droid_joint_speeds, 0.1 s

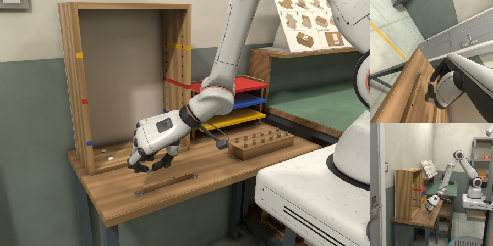R joints -16 32 133 -38 -44 -11, 531 244 53, 47 2 -88, 11 99 9, 0, tips 24 50 154, 26 81 157, 9 62 100, -14 58 89, -30 56 80. Torso joints 515. Base. Camera -181 561 480, 80 -49 -35, -52 -85 0

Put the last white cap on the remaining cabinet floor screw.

[0.18, 0.04, -0.24, 0.31, 0.32, 0.03, 1.00, 0.000, 0.000, 0.000, 0.000, 0.000, 0.000, 0.000, 0.000, 0.000, 0.000, 0.000, 0.000, 0.000, 0.000, 0.000, 0.000, 0.000, 0.000, 0.00]
